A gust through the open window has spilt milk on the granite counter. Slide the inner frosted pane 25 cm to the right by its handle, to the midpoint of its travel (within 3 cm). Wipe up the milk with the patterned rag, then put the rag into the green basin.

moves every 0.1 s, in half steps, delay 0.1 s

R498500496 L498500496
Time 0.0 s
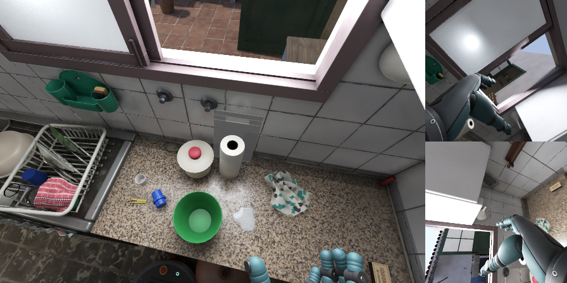C558 R520556249504483598591541504096t515488623i521606624m504606625r487607622l472604602e534604189 L405534269597487519520509402096t515512623i521394624m504394625r487393622l472396602e333590269

R500502500501500502500t500506501i500494501m500494500r500494500l500496502
R502504504503498505500t500511501i500489501m500488500r500488500l500491504
R506510508504496512500t500511501i500488501m500488500r500488500
R514518513505496518500t500512500i500488500m500488500r500488500
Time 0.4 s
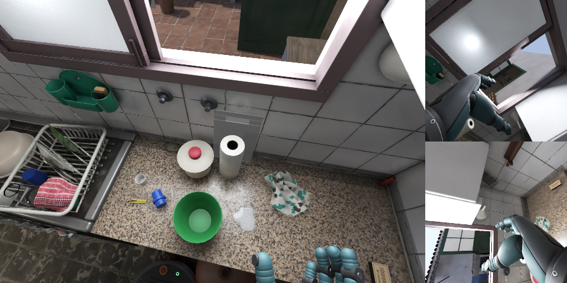C558 R521557250503482598590544505087t515496624i521597626m504598625r488598622l472598605e534605190 L405534269597487519520508402096t515512623i521394624m504394625r487393622l472396602e333590269

R517526520506494524500t500512500i500489500m500488500r500488500l501495503
R519530526507492530500t500512500i500489500m500488500r500488500l501491503
R518532529507490535500t500513500i500489500m500488500r500488500l501486503
R516532530507490535500t500511500i500489500m500488500r500488500l500484501
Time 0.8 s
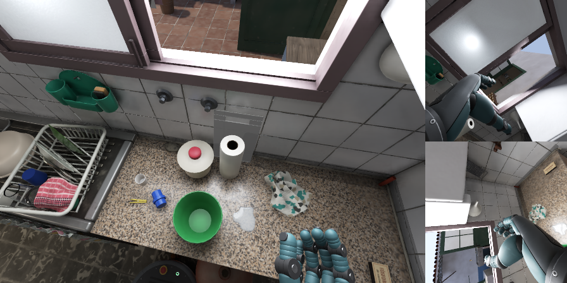C558 R525562255502478597579560512058t515510624i521583626m504583625r488583622l473589609e534613193 L405534269597487519520508402096t515512623i521394624m504394625r487393622l472396602e333590269

R510530531507492535500t500510500i500488500m500488500r500488500l500488500
R506530533505492536500t500508500i500494500m500495500r500495500l500491500
R502528533505492536500t500502500i500495500m500496500r500496500
R498526535505490536500t500503500m500498500
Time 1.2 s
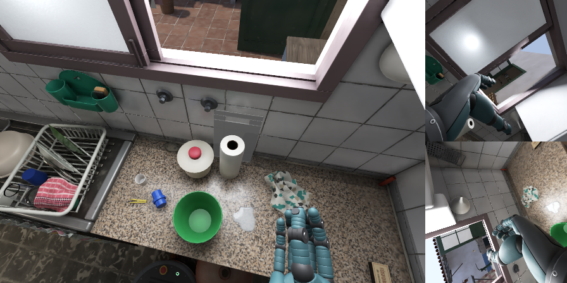C558 R527569263502474596558579520035t515522624i521571626m504572625r488572622l473574609e533620197 L405534269597487519520508402096t515512623i521394624m504394625r487393622l472396602e333590269

R494526535505490536500i500497499
R489526535504492537500t501509498i500494499m500497499
R484522538503492535500t500502500i500499500m500499500
R479520538503492535500i500502500
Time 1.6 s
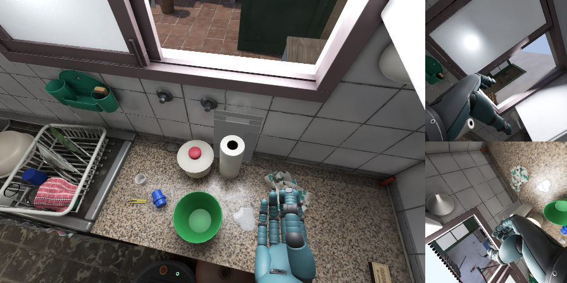C558 R526575271504471596533591526026t516527624i521566625m504569625r488570622l473572609e532624199 L405534269597487519520508402096t515512623i521394624m504394625r487393622l472396602e333590269

R473520539503492535500t499497501
R468516542503492535500i500502500m500501500
R464514544501492536500t500499500
R460514544499492537500
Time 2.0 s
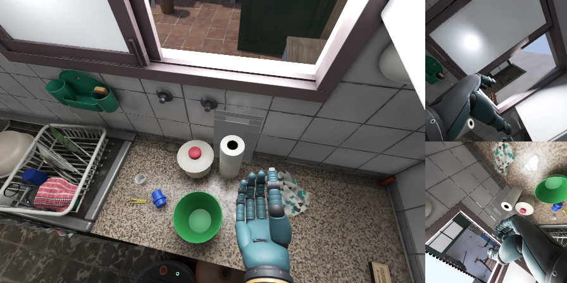C558 R520579281506471595506596529030t515525624i521569625m504569625r488570622l473572609e532624201 L405534269597487519520508402096t515512623i521394624m504394625r487393622l472396602e333590269

R452512546501492536500
R447510546501492536500
R444510548499492537500
R440508550499494537500
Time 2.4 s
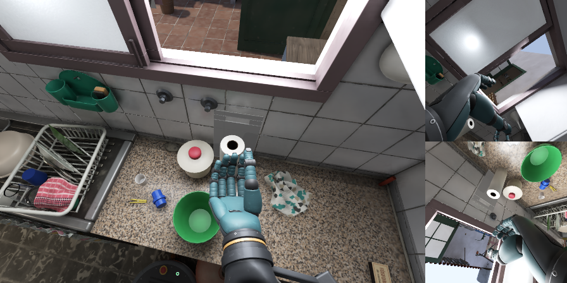C558 R510582292509473596477593528031t515524624i521569625m504570625r488570622l473572609e533619203 L405534269597487519520508402096t515512623i521394624m504394625r487393622l472396602e333590269

R435506553499494537500
R429502554499494537500
R427502555499496537500
R425502555498496535500
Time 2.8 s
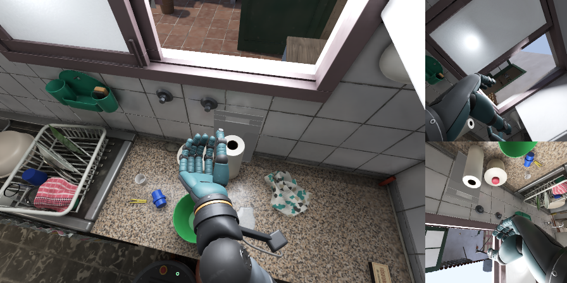C558 R496584304512477597451583526031t515524624i521569625m504570625r488570622l473572609e530619218 L405534269597487519520508402096t515512623i521394624m504394625r487393622l472396602e333590269

R424500556499496537500
R422498557499496537500
R420498558497498538500
R420498558497498538500
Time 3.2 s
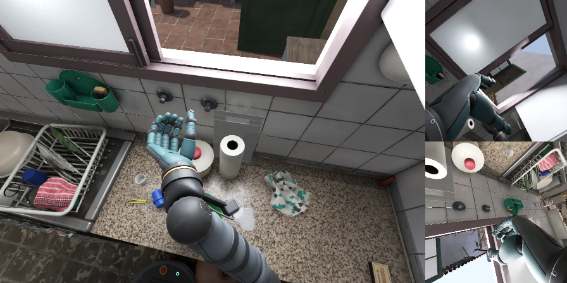C558 R479584318516483597429567523031t515524624i521569625m504570625r488570622l473572609e520622237 L405534269597487519520508402096t515512623i521394624m504394625r487393622l472396602e333590269

R420498558499498537500
R421498560499498537500
R424498561499500537500
R425498563499500537500
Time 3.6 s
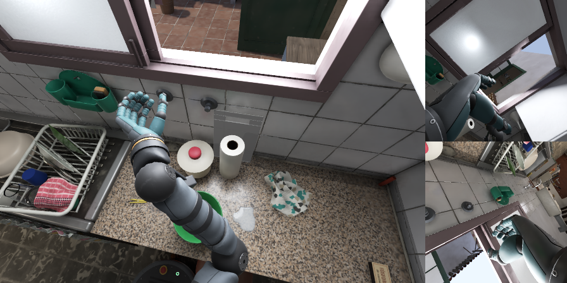C558 R461584332519490598413544522031t515524624i521569625m504570625r488570622l473572609e505624252 L405534269597487519520508402096t515512623i521394624m504394625r487393622l472396602e333590269

R426498562500500538500e430504535
R429498563502500538500e453484527
R434498560501502536500e465472523
R445498554501502531500e464472521 L503498496
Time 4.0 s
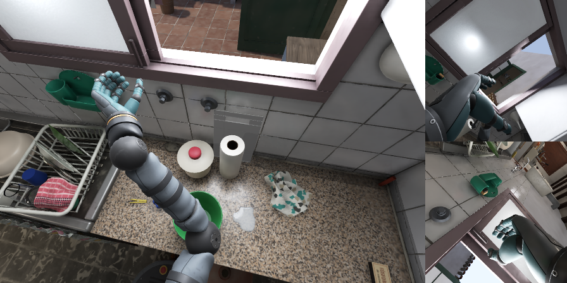C558 R444584347522496597404518522031t515524624i521569625m504570625r488570622l473572609e491623260 L405534269597487519520508402096t515512623i521394624m504394625r487393622l472396602e332590268

R457498543501500527500e470478516
R470500529501500520500e481482510
R486500516501500511500e489488506
Re496494502
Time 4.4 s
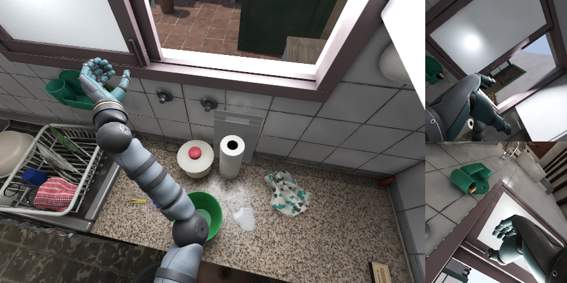C558 R435584356523500597403501523031t515524624i521569625m504570625r488570622l473572609e484618264 L404534269597487519520508402096t515512623i521394624m504394625r487393622l472396602e333590268

R503498496
hold
hold
hold
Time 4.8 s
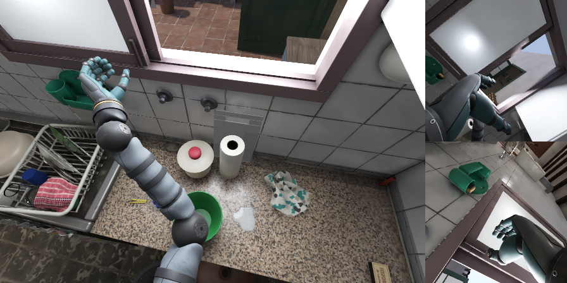C558 R435584356523500597403501523031t515524624i521569625m504570625r488570622l473572609e484617264 L405534269597487519520508402096t515512623i521394624m504394625r487393622l472396602e333590269

hold
R504498495501500502500
hold
R504498495
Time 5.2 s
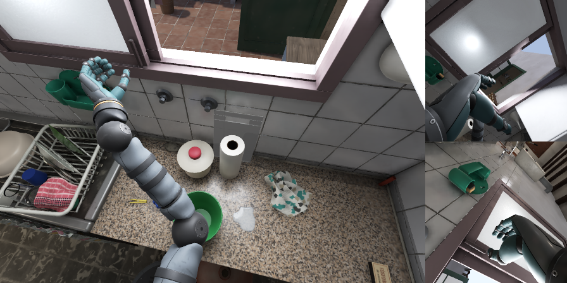C558 R435584356523500597403500523031t515524624i521569625m504570625r488570622l473572609e484618264 L405534269597487519520508402096t515512623i521394624m504394625r487393622l472396602e333590268

hold
hold
R506500506
R508502519e504482503
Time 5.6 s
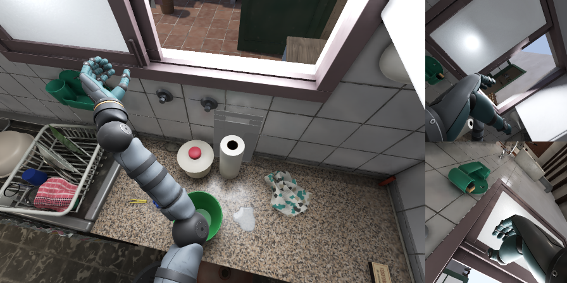C558 R435584356523500597403500523031t515524624i521569625m504570625r488570622l473572609e484618264 L405534269597487519520508402096t515512623i521394624m504394625r487393622l472396602e333590268

R513504536e504464507
R518506551
R520506559
R518506556
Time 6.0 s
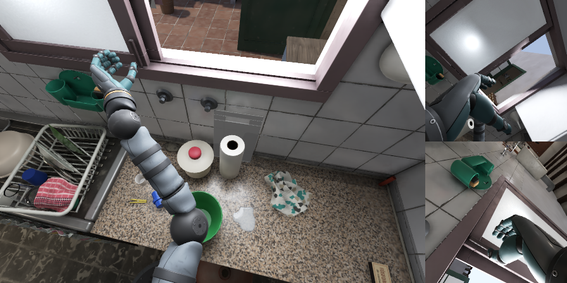C558 R438585366523500597403500523031t515524624i521569625m504570625r488570622l473572609e484612265 L405534269597487519520508402096t515512623i521394624m504394625r487393622l472396602e333590269

R516502543
R510500531
R507500521
R507500512
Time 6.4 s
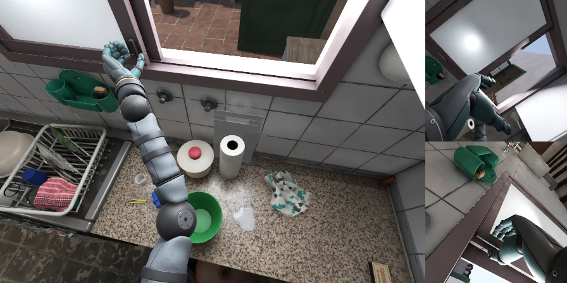C558 R441586377523500597403500523031t515524624i521569625m504570625r488570622l473572609e478605266 L405534269597487519520508402096t515512623i521394624m504394625r487393622l472396602e333590268

R505498504e488482499
hold
hold
hold
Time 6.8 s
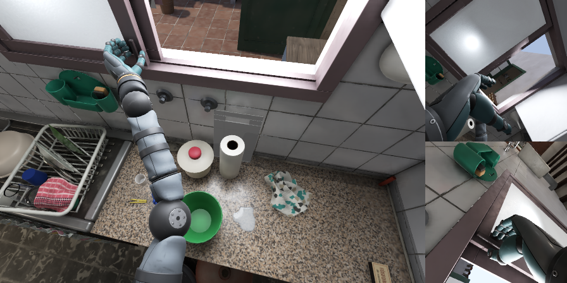C558 R441586378523500597403500523030t515524624i521569625m504569625r488570622l473572609e476601267 L405534268597487519520509402096t515512623i521394624m504394625r487393622l472396602e332590268

Rt500503500i500499500m500498500r500497500l500498500
R505502497t500505500i500493500m500495500r500495500l500492500
Rt500505500i500494500r500495500l500495500
Rt500505500i500496500m500495500r500495500l500495500
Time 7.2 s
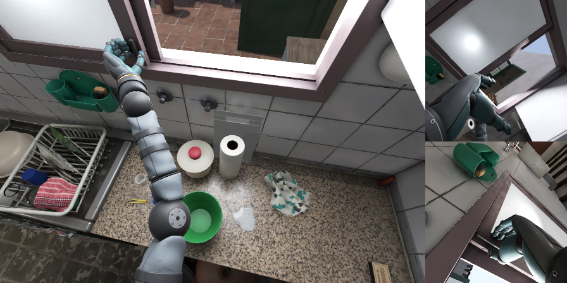C558 R440586378522500597403500522024t515527624i521566625m504566625r488566622l473568610e476601267 L404534269597487519520508402096t515512623i521394624m504394625r487393622l472396602e332590268

Rt500504500i500496500m500495500r500495500l500496500
R508502498t500502500i500498500m500499500
Rt501514496i500492498m500497499
Rt503527489i499486495m500494497
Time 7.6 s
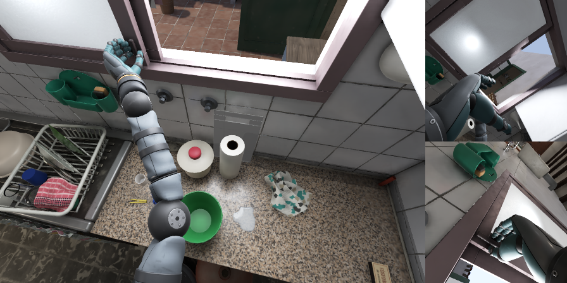C558 R441586378522500597403500522017t515531625i521563625m504562625r488561622l473563610e476601267 L405534269597487519520508402096t515512623i521394624m504394625r487393622l472396602e332590269

Rt503528488i499485495m500492497
Rt502521491i499489496m500495498r500496500l500496500
Rt502518493i500490497r500496498
Rt502516494i500491498r500496498
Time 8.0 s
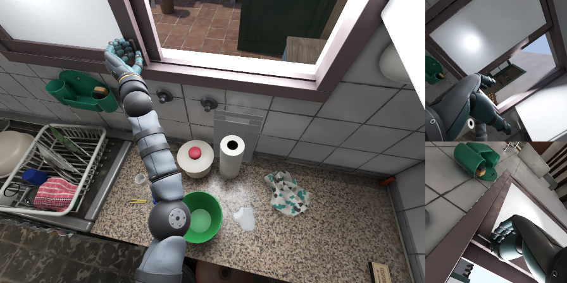C558 R441586378523500597403500523007t515538623i521559624m504560624r487560622l472561610e476601267 L405534269597487519520508402096t515512623i521394624m504394625r487393622l472396602e333590269

Rt502513495i500493498m500497499
R505500497t501510497i500495499m500498500r500499500
R513500495t501508497i500496499m500499500
R525502491t500506498i500497499
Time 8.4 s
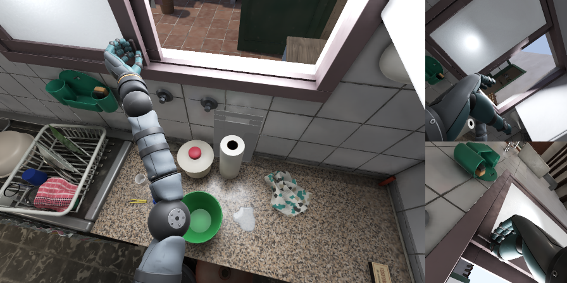C558 R441586378522500597403500522008t516537623i521559624m504560625r487560621l473559610e476601267 L404534269597487519520508402096t515512623i521394624m504394625r487393622l472396602e332590269

R548502488t500504498i500497499
R571500485t500501500i499496499
R598500480i499492498m501494498r501495498
R614500476t501505499m501494498r501495498
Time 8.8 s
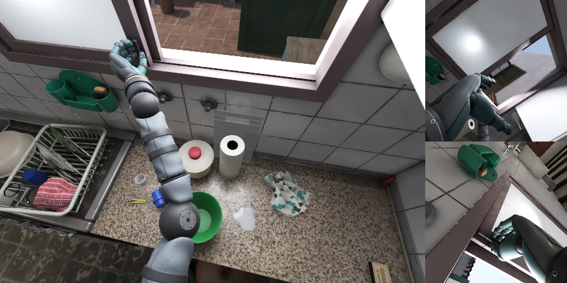C558 R446586377521500598402501521010t516540622i521565626m504565626r487564623l473559610e482603266 L403534269597486519520508402096t515512623i521394624m504394625r487393622l472396602e332589268

R617500477t501506498i500490497
R607500480t501505498r501496498
R598502480t500502499i500491497
R593502480t500501500
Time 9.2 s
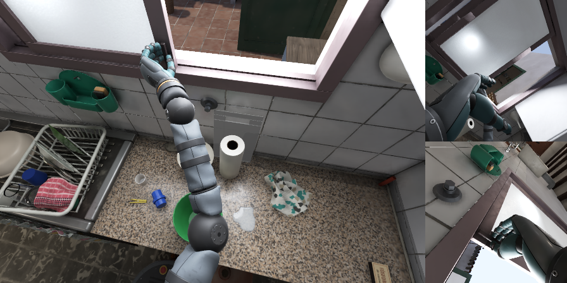C558 R467586372522500598402500522008t516542622i521564626m504565626r488564622l473559610e495606261 L405534269597487518520509402096t515512623i521394624m504394625r487393622l472396602e333589269

R594502482r500497499
R598502480t500502499
R602502480
R604502479r500497499
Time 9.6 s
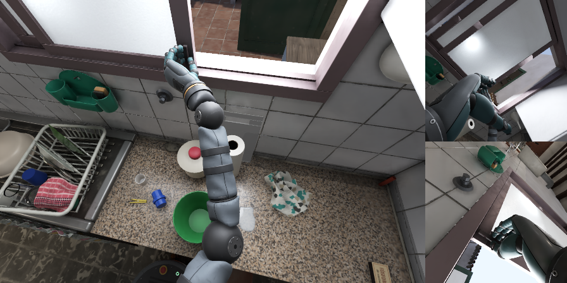C558 R482586369521500598402500521008t516542622i522565626m504565626r487565622l473559610e503608257 L404534269597486519520508402096t515512623i521394624m504394625r487393622l472396602e333589269

R602502480t500502499i499490497
R596502481t500504499i499489497m500492497
R580502485t501505498
R563502487t501506498i499488497
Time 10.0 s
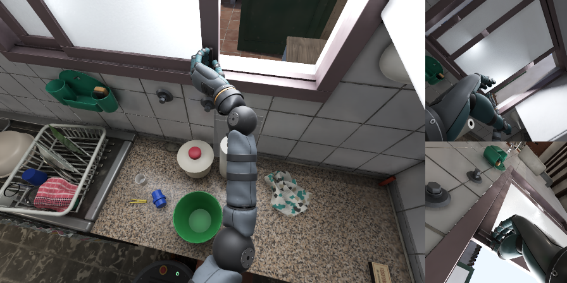C558 R499586365521500598402500521008t516542621i521564626m504565626r487564622l473559610e507609254 L404534269597487519520509402096t515512623i521394624m504394625r487393622l472396602e333589269

R541500492
Rt501505498
Ri500490497
Rt501504499m500493498
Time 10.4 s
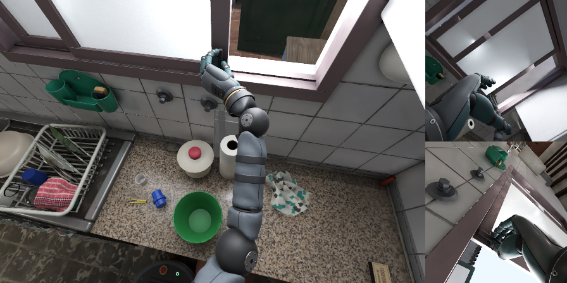C558 R504586364521500598402500521007t516542621i521564626m504564626r487564622l473559610e509608253 L404534269597486519520508402096t515512623i521394624m504394625r487393622l472396602e333590269

R518500495t500503499i500493498m500495498r500498500
R514500488t500501500i500498500m500498500r500499500
R508500477t500499500i499500500m500501500r500501500l500501500
R499500460501504502500i499501500m500501500r500501500l500502500
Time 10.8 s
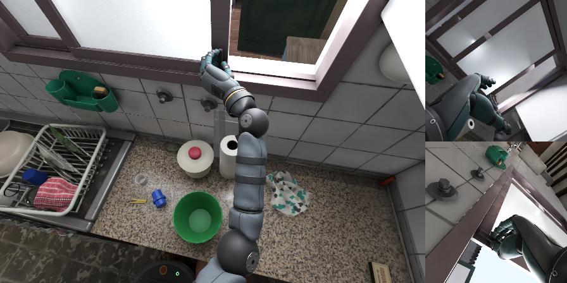C558 R504586364522500598402500522009t516542621i521566626m504566627r487565622l473559610e509608252 L404534269597487519520508402096t515512623i521394624m504394625r487393622l472396602e333590269

R493502445503502505500t500497500i500500499m500501499r500503500l500503500
R494516442506502515500t500491501i500504499m500504499r500505500l500507500
R503532446510506524500t499483502i500509499m500509499r500510500l499514500
R517544450513510529500t499478503i500513500m500513500r500511500l500514501
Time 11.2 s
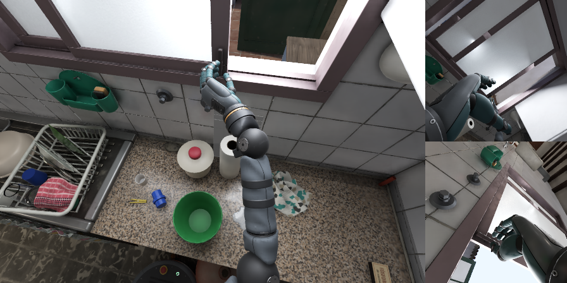C558 R504588353525499597404491525017t516537622i521567625m504568625r487568622l472564610e518615243 L405534268597487519520509402096t515512623i521394624m504394625r487393622l472396602e332590268

R527550452512512532500t499477502i500516500m500516500r500513500l499520500
R535554454511512533500t500478501i500517500m500517500r500515500l500517499
R541554458512512532500t500481500i500515500m500515500r500516500l501515497 L503500496
R541556462512512532500m500508500
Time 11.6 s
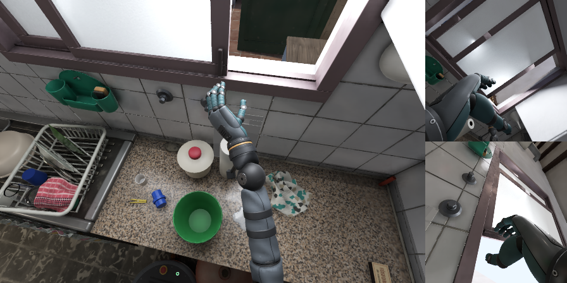C558 R511600343534497594411466531063t515509625i521587625m504588625r487586622l472587610e523627230 L405534269597487519520508402096t515512623i521394624m504394625r487393622l472396602e332590268

R540558465510514531500l501505499
R542558469508514532500l500502500
R543558470509512534500l500502499
R543560470509512534500
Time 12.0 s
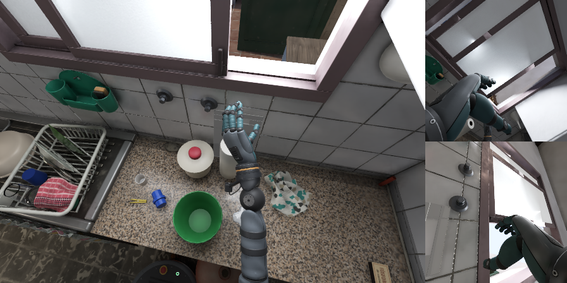C558 R521612336543500590426443535078t515500624i521593625m504593626r487594622l473594608e516644222 L405534269597487519520509402096t515512623i521394624m504394625r487393622l472396602e332590268

R546558471508514532500
R545556474508514532500l500500501
R543556475507512535500l500500501
R543554475507512535500
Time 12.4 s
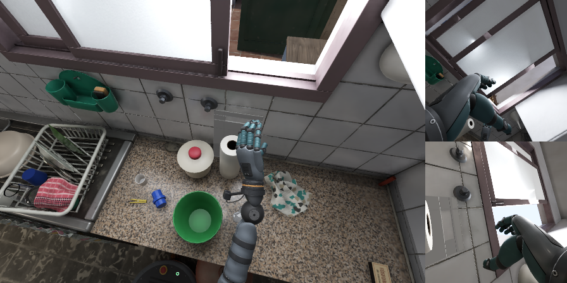C558 R531626330551507586447424537078t515500624i521593625m504593626r487594622l472595607e500658221 L405534269597487519520508402096t515512623i521394624m504394625r487393622l472396602e332590268

R541554476507512535500
R540552477507512535500l500501500
R541550478506512533500
R541550478506510533500
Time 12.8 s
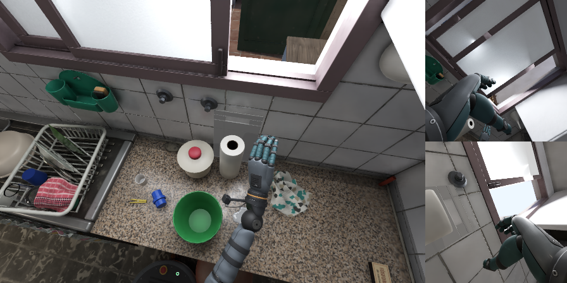C558 R541638325555516582472411536078t515500624i521593625m504593626r487594622l472595607e489663222 L405534269597487519520508402096t515512623i521394624m504394625r487393622l472396602e332590268

R539548479505510536500
R540546481505510536500
R538544482504510534500
R535542481503510535500
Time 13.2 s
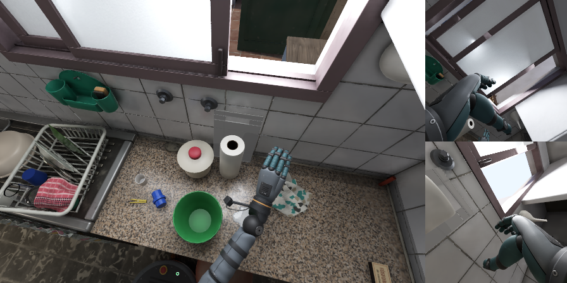C558 R550650321555528579499406534078t515500624i521593625m504593626r487594622l472595607e484664223 L405534269597487519520508402096t515512623i521394624m504394625r487393622l472396602e332590268

R535540481503510535500
R534540482503510535500
R533538485503510535500
R533538485503510535500
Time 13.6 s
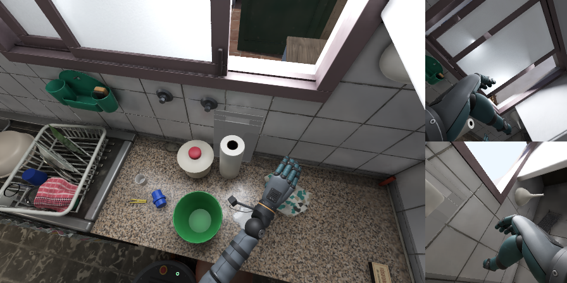C558 R557659318551541576527409531078t515500624i521593625m504593626r487594622l472595607e484664223 L405534269597487519520508402096t515512623i521394624m504394625r487393622l472396602e332590268

R530534484503510535500
R528534485501510536500
R527532486498510535500
R525530487498510535500
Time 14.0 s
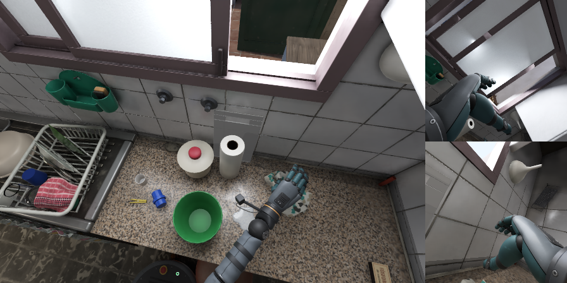C558 R564668315544553573553419527078t515500624i521593625m504593626r487594622l472595607e487663222 L405534269597487519520508402096t515512623i521394624m504394625r487393622l472396602e332590268

R523528488498510535500e535494488
R523526488498510535500e537490489
R521524489498510535500e537486494
R518522491498510535500e533484498
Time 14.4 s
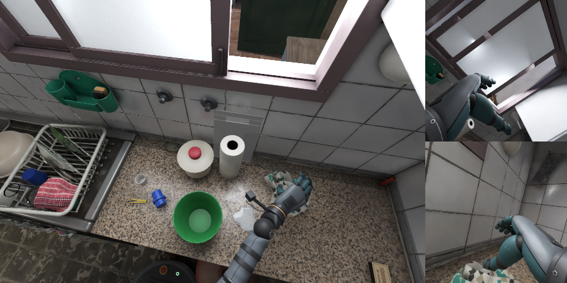C558 R569675312533565569574437523078t515500624i521593625m504593626r487594622l472595607e495662219 L405534269597487519520508402096t515512623i521394624m504394625r487393622l472396602e332590269

R518520491497510533500
R516518492495510534500
R514516493495510534500
R510514493495508532500
